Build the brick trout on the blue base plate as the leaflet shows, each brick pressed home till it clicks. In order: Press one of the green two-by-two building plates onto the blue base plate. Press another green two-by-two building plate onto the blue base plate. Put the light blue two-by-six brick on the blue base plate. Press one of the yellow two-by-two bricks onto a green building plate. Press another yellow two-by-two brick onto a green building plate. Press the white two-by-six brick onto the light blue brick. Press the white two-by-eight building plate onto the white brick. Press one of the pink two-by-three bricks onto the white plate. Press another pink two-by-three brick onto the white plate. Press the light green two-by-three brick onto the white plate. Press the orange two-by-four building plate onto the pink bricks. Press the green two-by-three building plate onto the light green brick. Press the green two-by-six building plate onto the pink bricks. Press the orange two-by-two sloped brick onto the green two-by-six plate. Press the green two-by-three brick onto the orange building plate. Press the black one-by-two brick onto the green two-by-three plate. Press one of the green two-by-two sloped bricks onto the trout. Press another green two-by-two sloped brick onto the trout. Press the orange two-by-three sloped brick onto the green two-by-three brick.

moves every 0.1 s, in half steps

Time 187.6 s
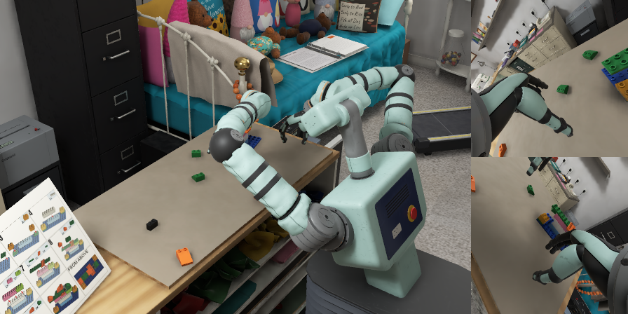C532 R551752674500600500404500529050t513508604i520571606m505570605e641707699 L493744645500600500600500492060t513510603i513411604m505463562e496695570

R498496491500502500500 L497496495t499492501i500504501
R492496480500506500500 L486496489t500488501i500510501
R484496466500508500500e459484502 L471498482t500487501i500514501
R475496450500512500500 L458502477i500514500
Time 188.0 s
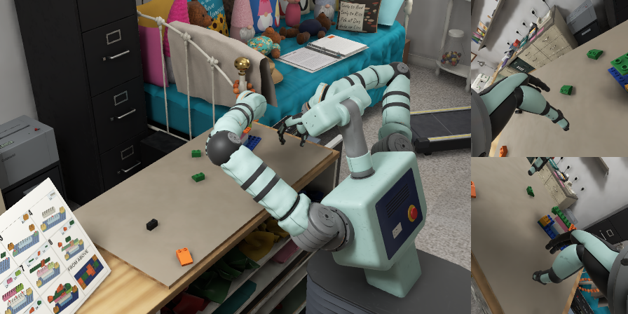C532 R548751669500600500406500533050t513508604i520571606m505570605e636704699 L488744643500600500600500492044t513500604i513423605m505463562e495696568

R467498438500518500500 L446504473t500493500i500506500
R461500427502522500500e401454476 L435508467t500493499i500503501
R458502416500524500500e389452464 L428512461t500488497i500491501
R456504414500524502500e385456453 L426516461t500504499i500488500
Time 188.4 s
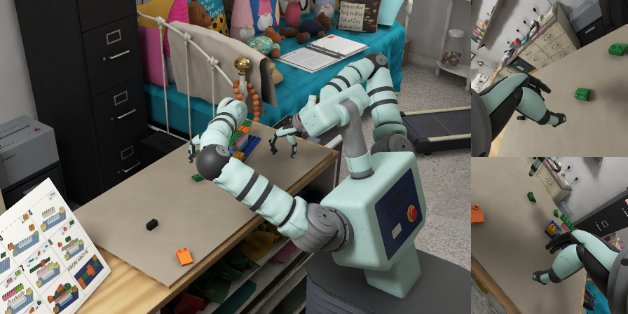C532 R539752653501600500413501549050t513508604i520571606m505570605e616694693 L473747636501600500600499492033t513488604i513422606m505463562e488701560

R456506416500524502500e385468444 L432516464t500502500i500501499
R458512416500524502500e389478435 L445516471t500503500i500509499
R459516418500524502500e394488430 L458514477
R459516418500524502500e404488420 L470508486500500502500t500494500i500501500
